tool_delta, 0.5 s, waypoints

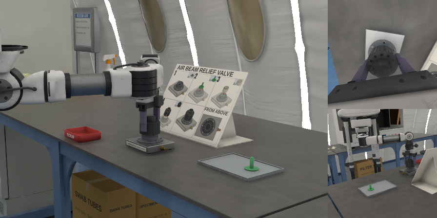R -48 383 1709, 0 100 0, 52 0 85, 71. Base. Camera 464, 0 18 98, 100 0 0

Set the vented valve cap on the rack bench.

R497499462500500523488 B499500500
